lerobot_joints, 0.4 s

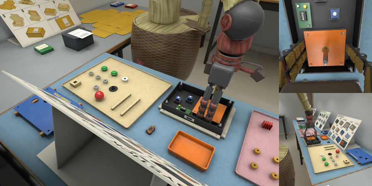R joints -58 18 36 91 -1 35 136, 328 465 36, 1 0 -100, -98 -21 0, 94. Torso joints 247. Camera 764 599 457, -51 -55 -66, -72 69 -1
{"j1.pos": -57.5, "j2.pos": 17.9, "j3.pos": 35.8, "j4.pos": 91.1, "j5.pos": -0.6, "j6.pos": 34.8, "j7.pos": 136.1, "grip.pos": 71, "t1.pos": 247.4}

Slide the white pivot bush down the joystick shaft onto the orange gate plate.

{"j1.pos": -57.5, "j2.pos": 16.9, "j3.pos": 35.4, "j4.pos": 91.6, "j5.pos": -0.6, "j6.pos": 35.7, "j7.pos": 136.0, "grip.pos": 72, "t1.pos": 247.4}
